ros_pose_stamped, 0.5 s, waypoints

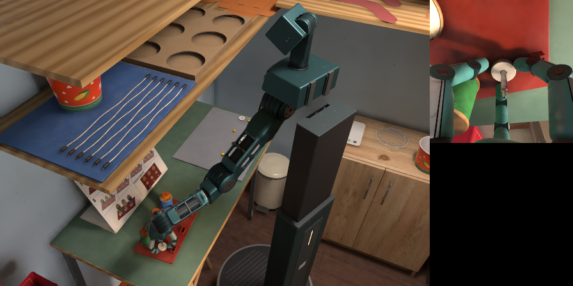R 185 493 905, 0 1 -100, -96 27 0, 42, tips 0 -29 153, 25 14 151, -26 15 153. Base. Camera -610 916 2223, 56 -50 -66, -66 -75 1
pose: {position: {x: 0.1852, y: 0.4932, z: 0.9055}, orientation: {x: -0.605, y: 0.796, z: 0.001, w: 0.003}}
gripper: {position: 0.0418}
thumb: {thumb_x: 0.0000, thumb_y: -0.0293, thumb_z: 0.1527}
index: {index_x: 0.0248, index_y: 0.0143, index_z: 0.1513}
middle: {middle_x: -0.0257, middle_y: 0.0148, middle_z: 0.1525}
base: {forward: 0.0000, left: 0.0000, turn_left: 0.000}

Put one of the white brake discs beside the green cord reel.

pose: {position: {x: 0.1857, y: 0.4889, z: 0.9449}, orientation: {x: -0.605, y: 0.796, z: 0.001, w: 0.003}}
gripper: {position: 0.0414}
thumb: {thumb_x: 0.0000, thumb_y: -0.0304, thumb_z: 0.1520}
index: {index_x: 0.0258, index_y: 0.0156, index_z: 0.1517}
middle: {middle_x: -0.0261, middle_y: 0.0152, middle_z: 0.1521}
